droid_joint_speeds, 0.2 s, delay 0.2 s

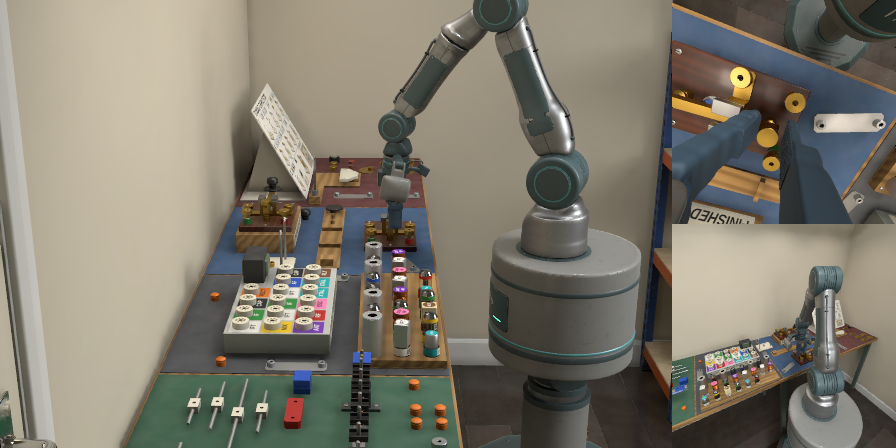R joints 30 16 130 0 33 -24, 373 -199 831, 1 -1 -100, 11 99 0, 29. Torso joints 63. Base. Camera 791 2132 1626, -11 -94 -32, -99 12 -1

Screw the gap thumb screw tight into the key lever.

[-0.15, 0.14, -0.23, 0.00, 0.09, 0.16, 0.71, 0.000, 0.000, 0.002, 0.00]
